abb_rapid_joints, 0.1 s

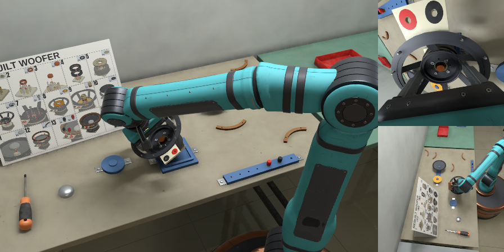R joints -57 -6 119 -30 86 47, 399 312 96, 27 -50 -82, -21 80 -56, 95. Camera -450 467 901, 72 -21 -66, -25 -97 3
MoveAbsJ [-56.8,-5.8,119.1,-30.0,85.8,47.4], vmax, fine, tool0;
g_MoveTo 94.9;

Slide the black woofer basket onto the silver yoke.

MoveAbsJ [-53.4,-8.9,120.3,-25.1,79.8,44.2], vmax, fine, tool0;
g_MoveTo 84.7;
